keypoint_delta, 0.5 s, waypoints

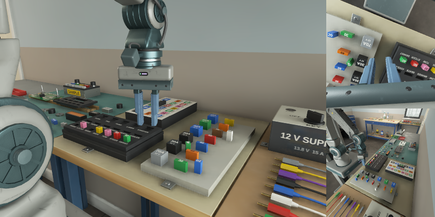R -36 168 475, 0 100 1, -99 0 15, 21. Base. Camera 275, 0 29 96, 100 0 0

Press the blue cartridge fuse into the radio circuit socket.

R559514461495501525503501475 B500500500
